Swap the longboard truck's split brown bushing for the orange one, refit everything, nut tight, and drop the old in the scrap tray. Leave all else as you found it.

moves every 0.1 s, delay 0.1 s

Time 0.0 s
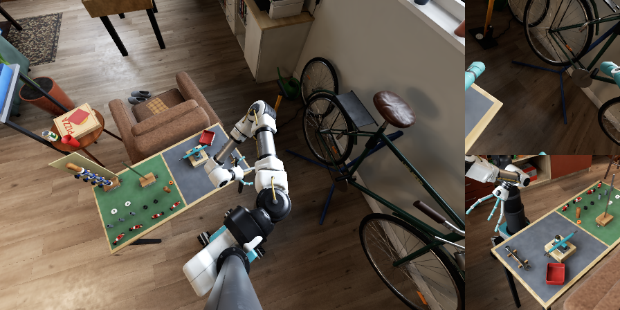C565 R531760345567563541559489420175t500404700i583548700m417548700e529661368

R500499499
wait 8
R498498498
R492492499502504502500t500506500i495497500m505497500
R483486501503508505500t500512500i490494500m510494500
R468481507506517510500t500511500i490494500m510494500
R454480513509525516500t500511500i491495500m509495500
R439485521512533521500t500511500i490495500m510495500
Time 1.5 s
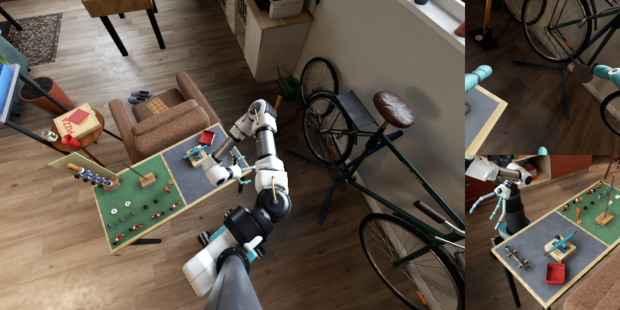C565 R526757346567565538554494416156t500415700i573542700m427542700e530659368

R429492526514539525500t500511500i491495500m509495500
R423496529514543527500t500511500i491495500m509495500e501494500
R422497531514546528500t500511500i491494500m509494500e500496500
R421497532513547529500t500511500i491494500m509494500e501498500
R422497532512547529500t500511500i490494500m510494500e501501500
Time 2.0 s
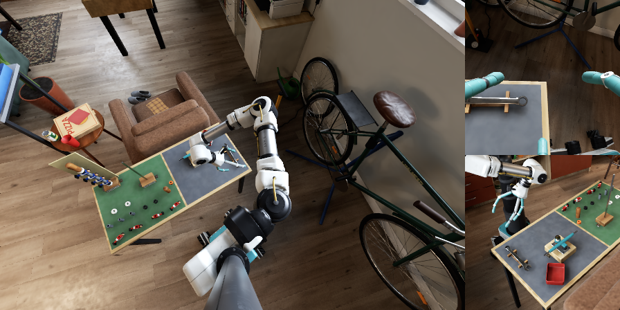C565 R499755354558580517502520402121t500434700i558534700m442534700e531655368

R422497532511548528500t500511500i490495500m510495500e499503500
R423497532510548528500t500511500i490495500m510495500
R423497533509548528500t500512500i490494500m510494500
R425497532508548527500t500512490i490494495m510494495
R432497529506544525500t500512479i490494485m510494485
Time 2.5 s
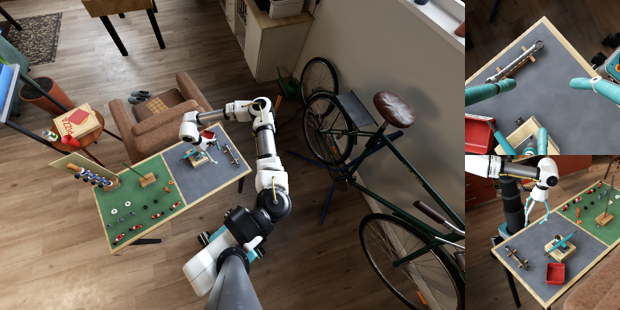C565 R467756367530595501435521427083t500453700i542525700m458525700e529657368

R442498525505538521500t500512471i490494474m510494474
R456498519503528516500t500511480i491494475m510494475
R469499512502520512500t500510491i491495485m509495485
R481498506t500509498i492495494m508495494
R491498502501506504500
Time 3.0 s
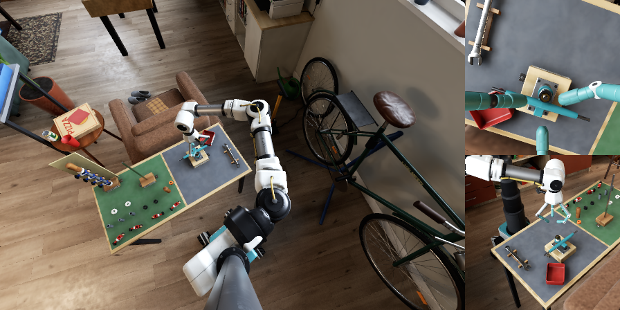C565 R443756376504600499405503468040t500474668i524513669m477513669e526660368

Rt500501499i499500499m501500499
Rt500505497i494497497m506497497
Rt500501500i498499500m502499500
Rt500503499i497498499m503498499
Rt500498502i501501502m499501502
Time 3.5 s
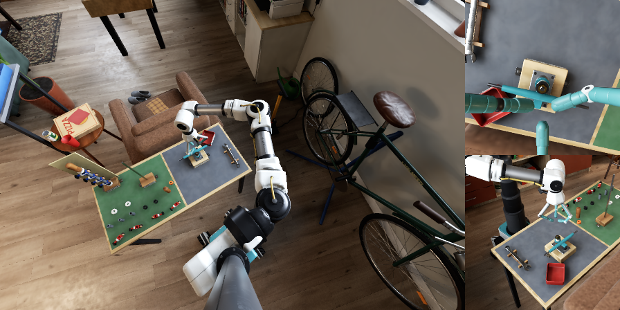C565 R441756377500600500404500474023t500483666i516509666m485509666e526661368

hold
R500498498
R500498497
hold
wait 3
R500504498e502512500
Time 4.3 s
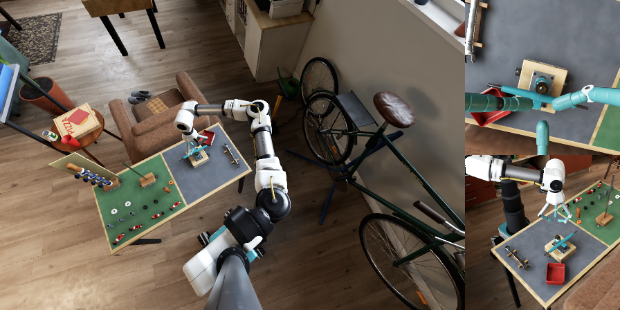C565 R441755377500600500404500473025t500481668i516510668m484510668e526660368

R500512498e504529499
R500523498e505544498
R500526499e505549498
R500528499e505551498
R500524499e505551498
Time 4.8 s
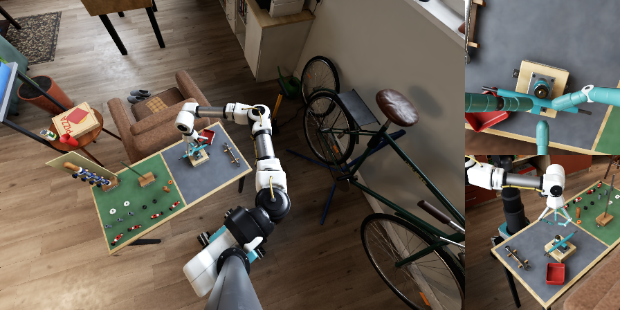C565 R441757376500600499404500473025t500481668i516510668m484510668e528665367

R500517499e505545498
R500508499e504531498
Re501516499
hold
hold
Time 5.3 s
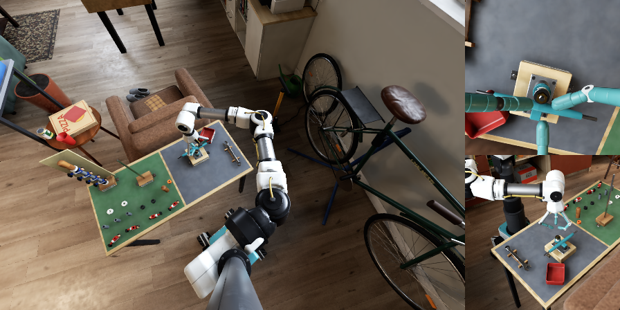C565 R442755375500600500404500473025t500481668i516510668m484510668e530673365

hold
R499500499500499500500
R499505500500496500500
R497513501500491500500
R496524503501484500500
R494532505501480500500
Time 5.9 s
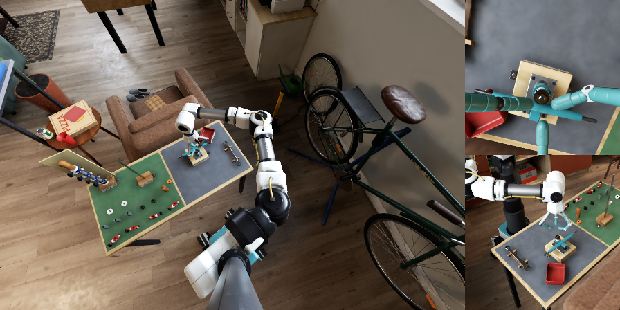C565 R442757376500600499405500470025t500481668i516510668m484510668e530674365

R495534504501481500500
R496533503501485501500
R498526501
R499519500
R500511499500498500500
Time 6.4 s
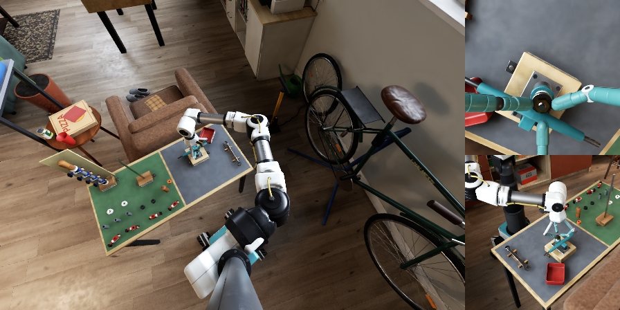C565 R440769377500600500414500450025t500481668i516510668m484510668e527679364

hold
hold
hold
hold
Rt500505500i496497500m504497500
hold
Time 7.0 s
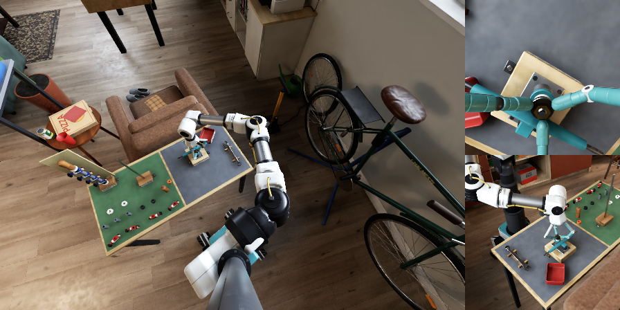C565 R440772378500600500415500448025t500481668i516510668m484510668e526681363

Rt500505500i496497500m504497500
Rt500501500i496498500m504498500
Rt500500499i495498500m501500500
Rt500503498i498499498m503499498
Rt500506497i495498496m505497496
hold
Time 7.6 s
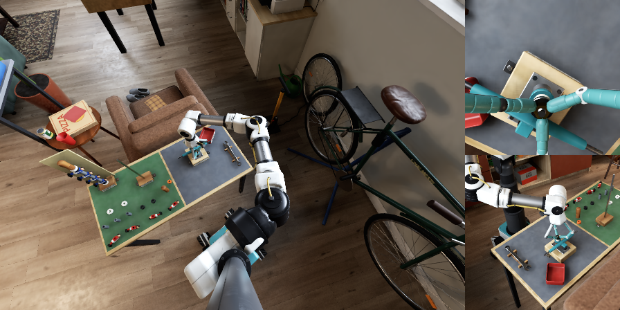C565 R440772377500600500415500448015t500485668i511506668m488507668e526681363

Rt500504498
Rt500503498
R499498499500493500500
R499498499500481500500
R499498499500464500500
R500498499501447500500
R500498499501436500500t500504498i496496498m506499498
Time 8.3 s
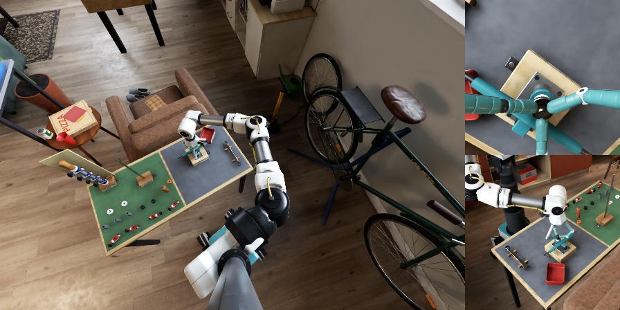C565 R440773377500600500424500435013t500487667i511507667m488506667e526681363

R500498499501430500500i495496497m507498497
R500498499500428500500
R500499499500427500500t500505497i494496496
R500499499500427500500i493496496m507497496
R500498498500426500500
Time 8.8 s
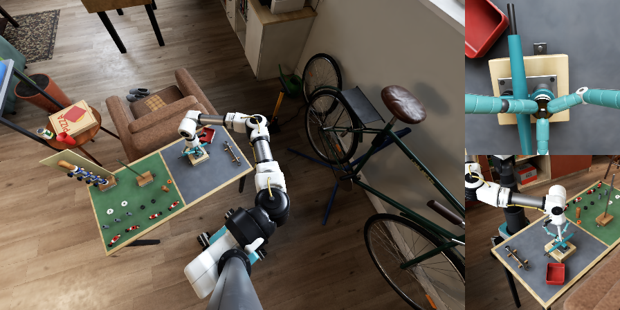C565 R440772378499600500495500400013t500487666i511506667m489507667e526679364

R500498498501426500500
R500498498501426500500
R500498498501427500500
R500498498500427500500e498495501
R500498499500427500500
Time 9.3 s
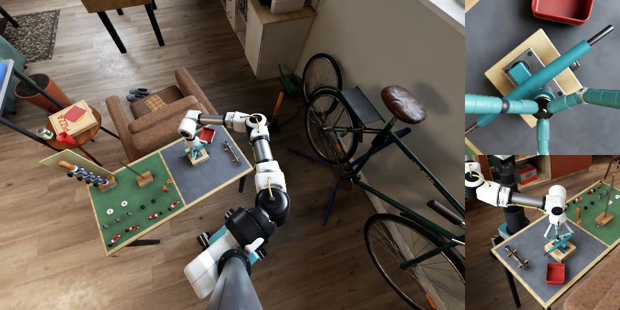C565 R440772378499600500581500442013t500488666i511506667m489507667e526678364

R500498499500426500500
R500498499501426500500
R500498499501426500500
R500498499500427500500
R500498499500427500500
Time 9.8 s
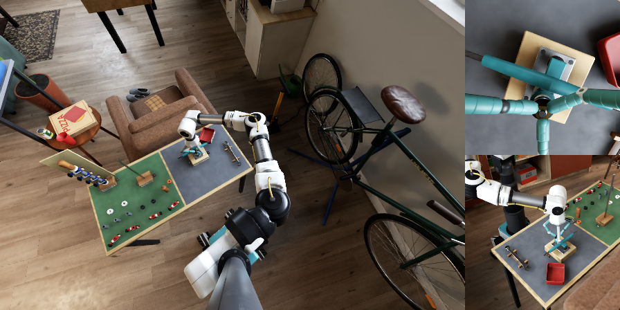C565 R440773378500600500589500546012t500488666i511506667m489507667e525676364

R500498499500427500500
R500498499500426500500
R500498499500426500500
R500498499500426500500
R500498499500427500500e498495501
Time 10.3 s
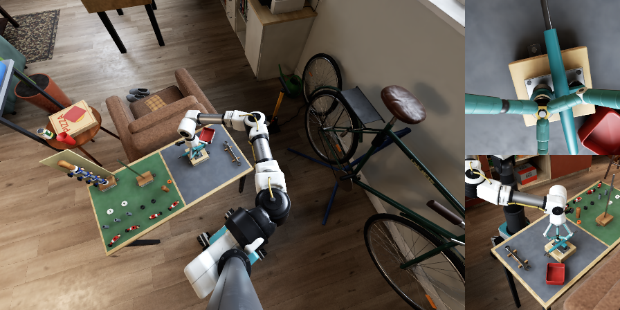C565 R440772378500600500510500599012t500488666i511506667m489507667e525675365

R500498499501427500500
R500498499501431500500
R500498499500439500500
R500498499500455500500
R500498499500473500500t500504499i494498498m507498497
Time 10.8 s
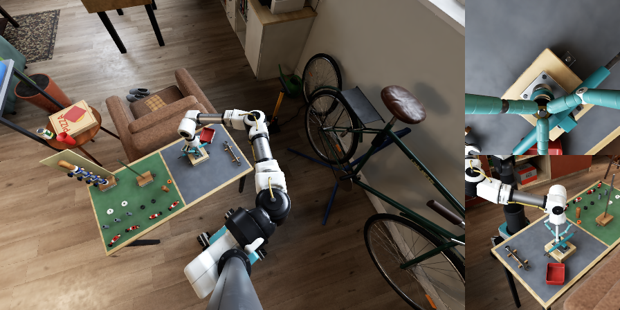C565 R440772378500600500430500572012t500487666i511506667m489507667e525673365

R500498499500487500500t500504498i493497497m507498496
Rt500505497m508498496
Rt500503498i495498497m505498497
Ri494498497
Rt500504498m506498497
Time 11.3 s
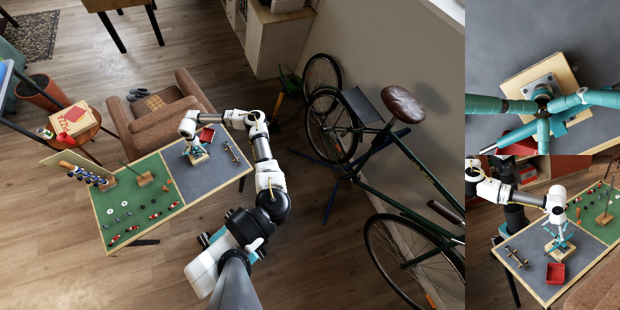C565 R440772378500600500411500546013t500487666i511507667m490507667e525673365

R500499498500501500500t500502499i497499498m503499498
R500499498500502500500t500501500i500499500m501500500
R500499498500504500500t500499500i501500500m499501500
R499499499500506500500t500498500i501501500m499501500
R499499499500513499500t500498500i502501500m498501500
R500499499500524499500t500497500i502502500m498501500
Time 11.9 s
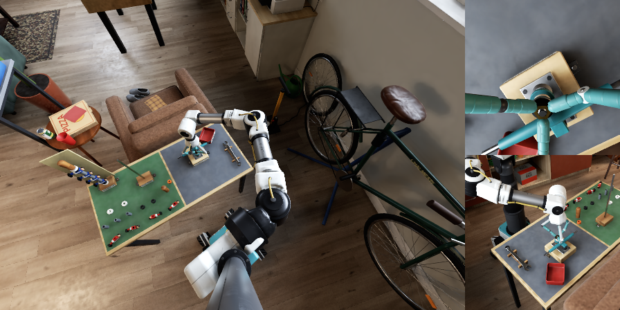C565 R440772378500600500413500550016t500485667i513507667m488508667e525673365

R500499498500538500500i503502500m498501500
R500499498500553500500m498501500
R500499498500563500500t500499500m498501500
R500498499500569500500m498500500
R500498499500571500500t500499501
